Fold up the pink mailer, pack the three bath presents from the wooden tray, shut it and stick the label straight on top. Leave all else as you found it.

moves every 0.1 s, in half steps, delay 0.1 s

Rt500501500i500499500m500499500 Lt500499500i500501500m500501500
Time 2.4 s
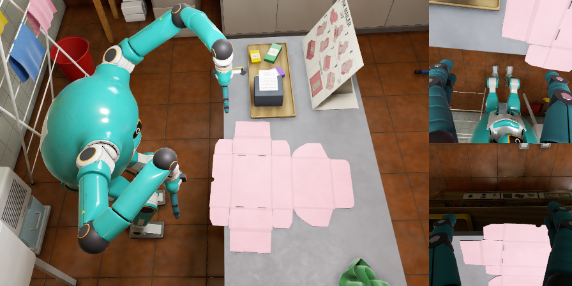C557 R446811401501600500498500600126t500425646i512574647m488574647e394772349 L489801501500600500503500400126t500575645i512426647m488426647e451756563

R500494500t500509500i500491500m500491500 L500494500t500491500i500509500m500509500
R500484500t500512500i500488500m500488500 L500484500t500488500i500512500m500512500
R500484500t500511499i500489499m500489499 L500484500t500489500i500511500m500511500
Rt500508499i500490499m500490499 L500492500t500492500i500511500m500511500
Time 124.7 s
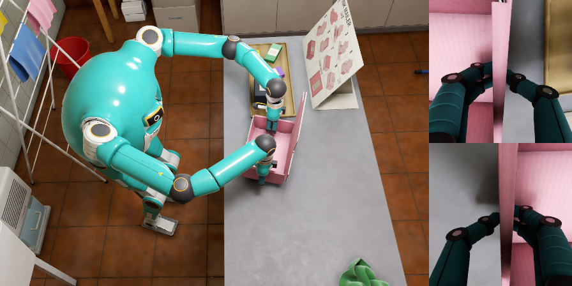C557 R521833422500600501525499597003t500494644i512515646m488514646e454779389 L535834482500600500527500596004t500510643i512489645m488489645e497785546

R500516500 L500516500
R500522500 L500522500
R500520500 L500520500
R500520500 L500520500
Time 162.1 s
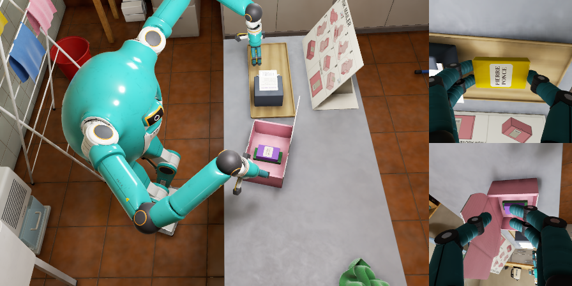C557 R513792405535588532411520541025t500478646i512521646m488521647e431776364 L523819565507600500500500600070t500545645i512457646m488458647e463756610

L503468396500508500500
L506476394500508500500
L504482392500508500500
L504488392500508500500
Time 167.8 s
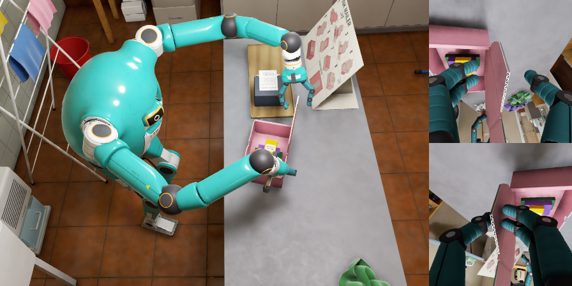C557 R536801411535588532411521541008t500483646i512510647m488507647e447777379 L556801485513588455597479489062t500542645i512463646m488462647e497770561

Ri500495500m500497499 Lt500495500i500505500m500505500
Rt500504499i500499499m500496498 Lt500495500i500505500m500505500
Rt500511496i500495497m500492496 Lt500495500i500505500m500505500
Rt500518492i500489494m500486493 Lt500495500i500505500m500505500
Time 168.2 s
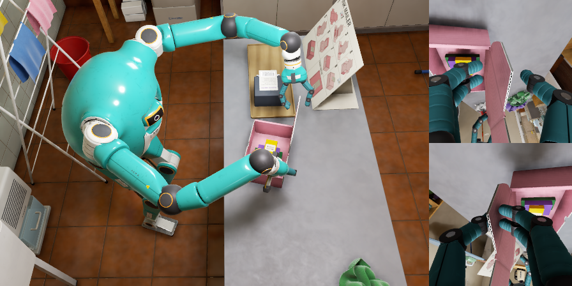C557 R536801411535588532411521541001t500486645i512505645m488504646e447777379 L556801485513588455597479489051t500536645i512468646m488467647e497770561

Rt500521489i500486492m500482490 Lt500495500i500505500m500505500
Rt500519490i500487493 Lt500495500i500505500m500505500
Rt500519490m500482490 Lt500495500i500505500m500505500
Ri500487494m500482491 Lt500495500i500504500m500506500
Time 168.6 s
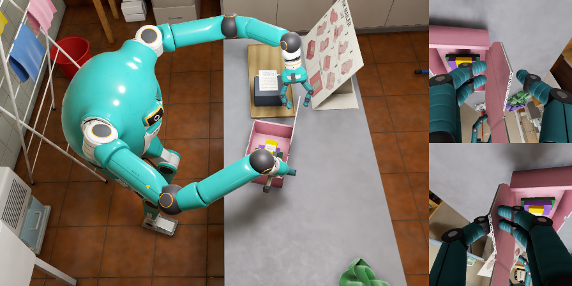C557 R536801411535588532411521541000t500488644i512504644m488503646e447777379 L556801485513588455597479489039t500530645i512474646m488473647e497770561

Lt500495500i500504500m500505500
Lt500495500i500504500m500505500
Lt500495500i500504500m500505500
Lt500495500i500504500m500505500
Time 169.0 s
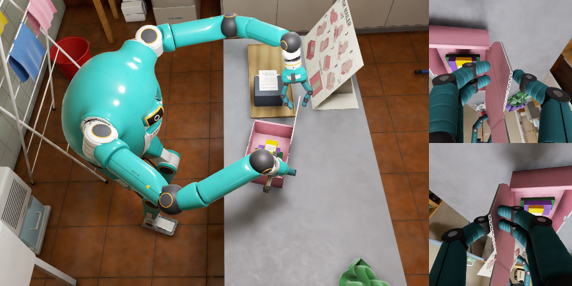C557 R536801411535588532411521541000t500488644i512503645m488503646e447777379 L556801485513588455597479489028t500524645i512479646m488479647e497770561

Lt500495500i500504500m500506500
Lt500495500i500504500m500506500
Lt500495500i500504500m500506500
Lt500495500i500504500m500506500
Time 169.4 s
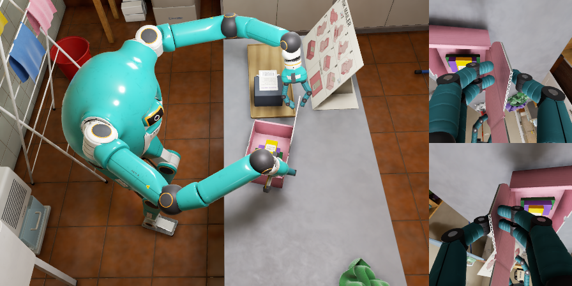C557 R536801411535588532411521541000t500488644i512503645m488503646e447777379 L556801485513588455597479489016t500518645i512483646m488486647e497770561

Lt500495500i500504500m500506500
Lt500495500i500504500m500506499
Lt500495500i500504500m500506499
Lt500495500i500504500m500505500
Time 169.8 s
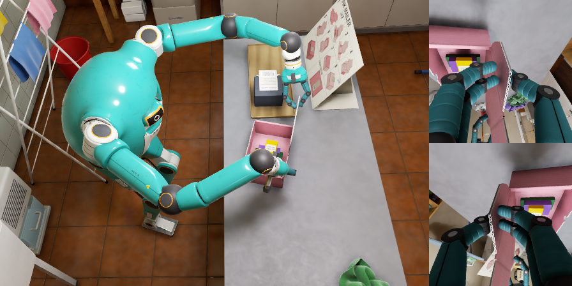C557 R536801411535588532411521541000t500488644i512503645m488503646e447777379 L556801485513588455597479489004t500512646i512488646m488493647e497770561

Lt500501500i500505500m500501500
Lt500501500i500505500m500499500
Li500505500
Lt500498499i500501500m500502499
